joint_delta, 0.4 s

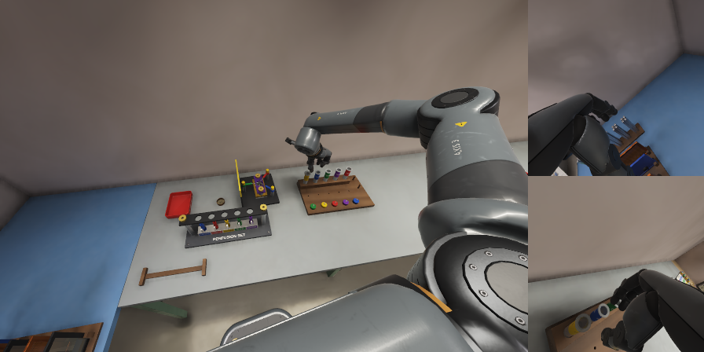R joints 82 67 -106 79 -116 70 -73, 594 -409 166, -5 -7 -100, 38 -92 5, 39, tips 17 19 123, 26 74 124, 6 74 124, -13 40 67. L joints 35 142 -62 111 -92 52 -100, 346 602 356, 0 1 -100, -23 -97 -1, 96, tips 17 13 122, 29 -106 123, 6 -107 125, -18 -107 121. Torso joints 728. Base. Head -17 48. Camera 126 -23 722, 64 -20 -74, -30 -95 0

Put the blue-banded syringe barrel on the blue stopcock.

R468527492478465364388499t500500500i500500500m500500500r500500500 L500500500500500499500500 B500500500
